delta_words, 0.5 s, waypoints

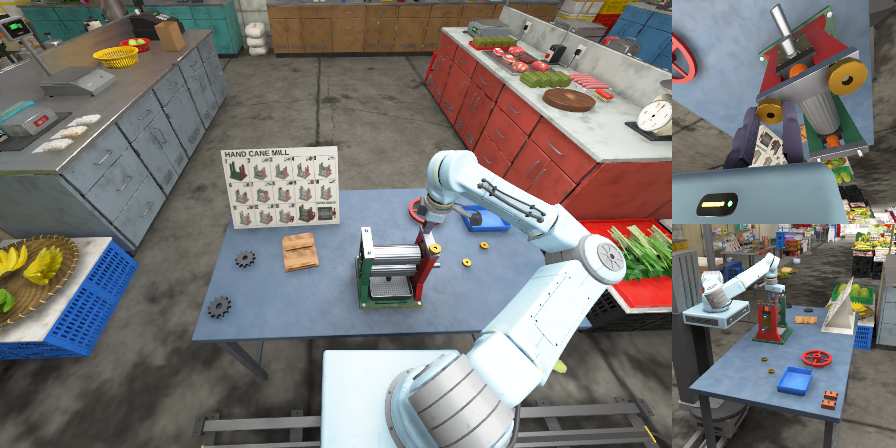R 250 529 440, 0 100 0, -27 0 -96, 27. Base. Head 0 49. Camera 780, 0 76 65, 100 0 0

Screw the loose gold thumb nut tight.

R left 9 away 10 cw 61 close 9 B500500500
